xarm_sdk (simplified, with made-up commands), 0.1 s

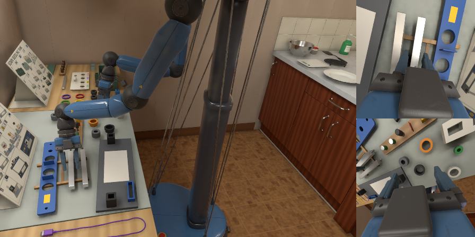R 424 -98 151, 18 19 -97, -5 -98 -20, 94. L 480 245 39, -17 48 -86, 95 32 0, 38. Base. Camera 112 1088 813, -5 -85 -52, -100 1 8
right.set_servo_cartesian([424.2, -97.6, 150.9, -168.4, -9.7, -4.6])
right.set_gripper_position(850)
left.set_servo_cartesian([480.4, 244.7, 38.5, -179.8, -30.5, 108.9])
left.set_gripper_position(339)
base.move(0.0, 0.0, 0.0)

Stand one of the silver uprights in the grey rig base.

right.set_servo_cartesian([424.3, -97.5, 151.0, -168.4, -9.7, -4.6])
left.set_servo_cartesian([480.6, 244.7, 27.2, -179.9, -30.3, 108.9])
base.move(0.1, 0.1, 0.0)
